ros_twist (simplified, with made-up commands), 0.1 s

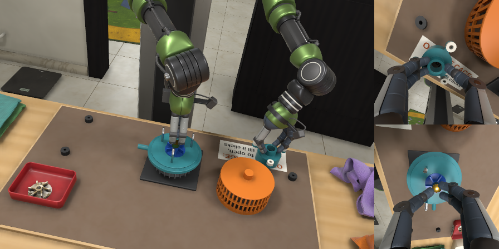R 489 -36 119, 11 -1 -99, 99 -11 11, 8, tips 0 -13 145, 12 12 146, -12 12 146. L 477 235 72, -1 5 -100, 26 -96 -5, 26, tips 0 23 145, 12 -21 146, -12 -21 146. Base. Camera 1149 -153 740, -74 16 -65, 10 99 12

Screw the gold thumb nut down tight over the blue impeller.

right_twist: {linear: {x: -0.002, y: -0.003, z: 0.004}, angular: {x: -0.04, y: 0.02, z: 2.11}}
right_gripper: {position: 0.009}
right_thumb: {thumb_x: 0.000, thumb_y: 0.000, thumb_z: 0.000}
right_index: {index_x: 0.000, index_y: 0.000, index_z: 0.000}
right_middle: {middle_x: 0.000, middle_y: 0.000, middle_z: 0.000}
left_twist: {linear: {x: 0.000, y: 0.000, z: 0.000}, angular: {x: 0.00, y: 0.00, z: 0.00}}
left_gripper: {position: 0.011}
left_thumb: {thumb_x: 0.000, thumb_y: 0.000, thumb_z: 0.000}
left_index: {index_x: 0.000, index_y: 0.000, index_z: 0.000}
left_middle: {middle_x: 0.000, middle_y: 0.000, middle_z: 0.000}
cmd_vel: {linear: {x: 0.000, y: 0.000}, angular: {z: 0.00}}
